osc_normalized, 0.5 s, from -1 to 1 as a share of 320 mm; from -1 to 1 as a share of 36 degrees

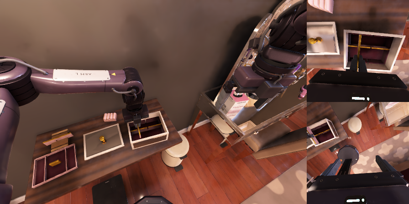R 403 -242 1252, 3 -2 -100, 1 -100 2, 110. L 493 93 984, 0 0 -100, 28 -96 0, 4. Base. Head 0 47. Camera 161 19 1535, 66 -1 -75, 0 -100 1

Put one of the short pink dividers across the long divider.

[0.000, 0.000, 0.000, 0.000, 0.000, 0.000, -1.00, 0.000, -0.002, -0.033, 0.000, 0.000, 0.000, 1.00, 0.000, 0.000, 0.000, 0.000, 0.000]
